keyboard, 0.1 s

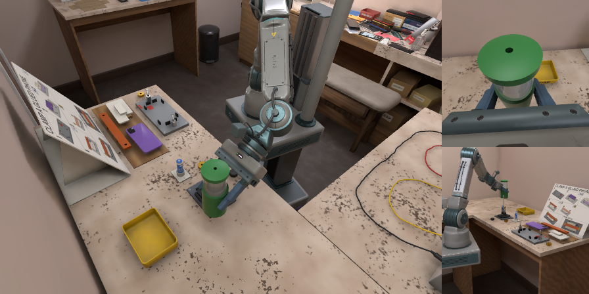R -2 500 348, -62 57 -53, -65 0 76, 59. Camera 1532, 2 70 71, 100 -3 0

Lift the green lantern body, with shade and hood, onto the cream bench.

> d2 f20 s6 x10
